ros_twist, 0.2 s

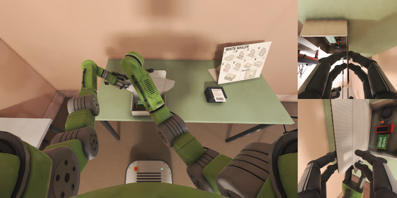R 623 69 281, 57 0 -82, -82 0 -57, 37, tips 18 -26 147, 18 26 147, -18 26 146, -18 -26 147. L 636 149 170, 2 -79 -62, 100 0 4, 0, tips 19 8 147, 18 -8 148, -18 -7 148, -18 9 148. Base. Head 0 57. Camera 105 2 809, 54 0 -84, 0 -100 0

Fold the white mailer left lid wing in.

right_twist: {linear: {x: -0.155, y: 0.000, z: -0.023}, angular: {x: 0.00, y: 0.00, z: 0.00}}
right_gripper: {position: 0.037}
right_thumb: {thumb_x: 0.000, thumb_y: 0.000, thumb_z: 0.000}
right_index: {index_x: 0.000, index_y: 0.000, index_z: 0.000}
right_middle: {middle_x: 0.000, middle_y: 0.000, middle_z: 0.000}
right_ring: {ring_x: 0.000, ring_y: 0.000, ring_z: 0.000}
left_twist: {linear: {x: -0.067, y: 0.001, z: -0.018}, angular: {x: 0.00, y: -0.71, z: 0.01}}
left_gripper: {position: 0.000}
left_thumb: {thumb_x: 0.000, thumb_y: -0.099, thumb_z: -0.069}
left_index: {index_x: 0.000, index_y: 0.144, index_z: -0.117}
left_middle: {middle_x: 0.000, middle_y: 0.156, middle_z: -0.120}
left_ring: {ring_x: 0.000, ring_y: -0.153, ring_z: -0.112}
cmd_vel: {linear: {x: 0.000, y: 0.000}, angular: {z: 0.00}}
head: {pan: 0.00, tilt: 0.00}
